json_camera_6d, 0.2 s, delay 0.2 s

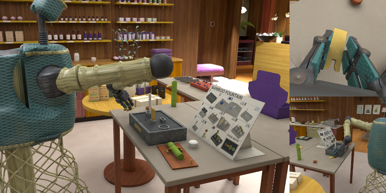R -109 59 1817, 35 56 75, 86 13 -50, 29. Base. Camera 606, 0 -97 -26
{"arm": {"position": [-0.109, 0.059, 1.817], "rotation": [0.381, -0.817, 0.434, 0.856, 0.134, -0.499], "gripper": 0.029}, "base": [0.000, 0.000, 0.000]}

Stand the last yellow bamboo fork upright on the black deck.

{"arm": {"position": [-0.057, 0.008, 1.777], "rotation": [0.548, -0.623, 0.559, 0.788, 0.160, -0.594], "gripper": 0.010}, "base": [0.000, 0.000, 0.000]}
